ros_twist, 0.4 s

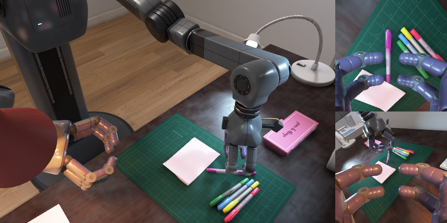R 674 -163 176, 53 75 -40, 70 -65 -29, 26, tips 22 -23 156, 22 22 156, -22 22 156, -22 -22 156. L 834 105 51, 7 -8 -99, 64 -76 11, 24, tips 22 22 156, 22 -22 156, -22 -22 156, -22 21 156. Camera 1060 -365 693, -54 51 -67, 69 72 -1

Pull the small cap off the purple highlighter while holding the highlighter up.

right_twist: {linear: {x: 0.000, y: 0.000, z: 0.000}, angular: {x: 0.00, y: 0.00, z: 0.00}}
right_gripper: {position: 0.026}
right_thumb: {thumb_x: 0.000, thumb_y: 0.000, thumb_z: 0.000}
right_index: {index_x: 0.000, index_y: 0.000, index_z: 0.000}
right_middle: {middle_x: 0.000, middle_y: 0.000, middle_z: 0.000}
right_ring: {ring_x: 0.000, ring_y: 0.000, ring_z: 0.000}
left_twist: {linear: {x: -0.034, y: -0.019, z: -0.071}, angular: {x: 0.00, y: 0.00, z: 0.00}}
left_gripper: {position: 0.024}
left_thumb: {thumb_x: 0.000, thumb_y: 0.000, thumb_z: 0.000}
left_index: {index_x: 0.000, index_y: 0.000, index_z: 0.000}
left_middle: {middle_x: 0.000, middle_y: 0.000, middle_z: 0.000}
left_ring: {ring_x: 0.000, ring_y: 0.000, ring_z: 0.000}
